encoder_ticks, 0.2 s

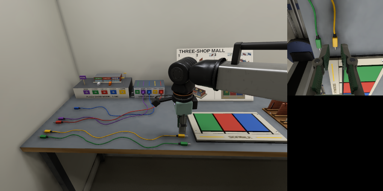R joints 41 84 107 121 -3 -87 140, 545 -454 54, -8 0 -100, -1 -100 0, 22. Torso joints 666. Base. Camera 660 -56 421, 6 -87 -49, -100 -5 -3
2520,3001,107,121,2013,1057,3637,22,666,0,0,2048

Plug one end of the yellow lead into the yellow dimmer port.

2520,2976,110,123,2014,1082,3648,22,666,0,0,2048
